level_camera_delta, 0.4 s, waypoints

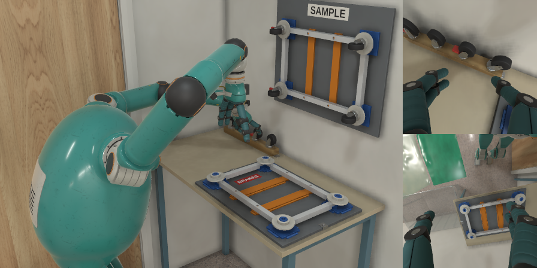R 86 500 1267, 0 100 0, -40 0 92, 126, tips 0 -75 146, 12 74 147, -12 74 147. L 200 771 1932, 37 79 49, 80 0 -59, 78, tips 0 48 145, 12 -47 146, -12 -46 146. Base. Camera 1691, -1 38 93, 100 3 0

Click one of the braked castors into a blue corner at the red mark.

L541500577513542485500t500500500i500500500m500499500 B500500500
